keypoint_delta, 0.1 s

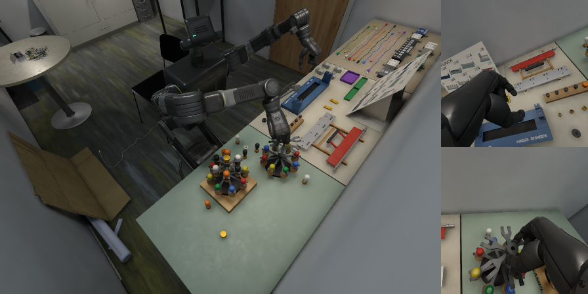R 227 695 557, 29 96 3, 13 -1 -99, 10, tips 15 30 124, 16 64 126, 7 45 62, -10 43 56, -22 42 51. L 391 635 956, -12 98 -17, -81 0 58, 19, tips 15 -23 125, 15 -71 126, 6 -43 74, -10 -41 66, -21 -39 60. Base. Camera 913, -5 80 60, 100 6 0

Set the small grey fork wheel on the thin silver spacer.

R500505501502500489499500509t501510497i501490497m500500500r500499500l500500500 L500500500496500503504500498t500500500i500500500m500500500r500500500l500500500 B500500500
